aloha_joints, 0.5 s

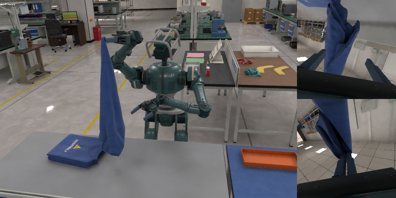R joints 128 14 -76 56 17 -90 52, 598 -233 1619, 78 -62 8, 62 79 1, 5. L joints 66 16 -81 118 -1 -67 73, 472 -114 1115, 80 -56 -21, 57 82 -3, 110. Torso joints 446. Base. Camera 1876 243 1875, -89 -18 -41, -18 98 -4
[1.155, 0.288, -1.413, 2.068, -0.009, -1.167, 1.274, 1.00, 2.233, 0.244, -1.318, 0.986, 0.301, -1.572, 0.915, 0.05, 0.446, 0.000, 0.000, 0.000]

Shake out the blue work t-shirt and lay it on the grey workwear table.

[1.178, 0.264, -1.432, 2.066, -0.014, -1.197, 1.268, 1.00, 2.235, 0.242, -1.318, 0.982, 0.301, -1.569, 0.913, 0.06, 0.445, 0.000, 0.000, 0.000]
